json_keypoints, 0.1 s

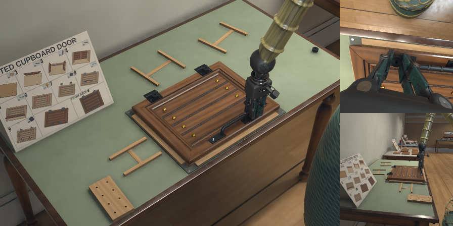R 567 -105 66, 0 0 -100, 16 99 0, 24. Base. Camera -282 962 1361, 56 -44 -70, -61 -79 1
{"arm": {"points": [567.1, -105.7, 186.3, 563.1, -127.1, 66.2, 570.4, -83.4, 66.3]}, "base": [0.0, 0.0, 0.000]}

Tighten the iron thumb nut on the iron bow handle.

{"arm": {"points": [566.3, -105.2, 185.4, 556.2, -119.6, 65.3, 577.5, -91.3, 65.4]}}
